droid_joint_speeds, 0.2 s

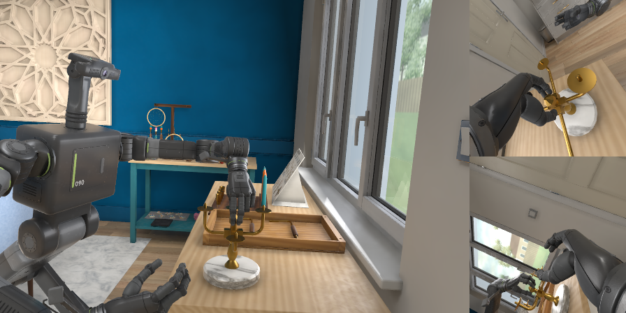R joints 64 59 -87 75 -129 -57 -51, 583 -279 168, 11 90 42, 99 -15 5, 50, tips 15 14 125, 24 79 125, 6 79 125, -10 40 66, -21 39 59. L joints 96 31 -78 82 91 -64 -8, 592 59 178, 0 0 -100, -53 85 0, 36, tips 15 -22 124, 24 -72 125, 6 -72 125, -10 -40 66, -21 -39 59. Torso joints 196. Base. Camera 939 -850 499, -36 92 -14, 93 37 5

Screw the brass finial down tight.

[0.02, 0.02, 0.01, 0.02, 0.00, 0.01, 0.00, 0.48, 0.000, 0.000, 0.000, 0.000, 0.000, 0.000, 0.000, 0.000, 0.000, 0.000, 0.000, 0.000, 0.000, 0.000, 0.000, 0.13, 0.03, -0.19, 0.54, -1.13, -0.13, 2.25, 0.63, 0.000, -0.002, -0.002, 0.000, -0.005, -0.003, 0.000, -0.001, -0.003, 0.000, 0.000, -0.002, 0.000, 0.000, 0.000, -0.007, 0.000, 0.000, 0.00]
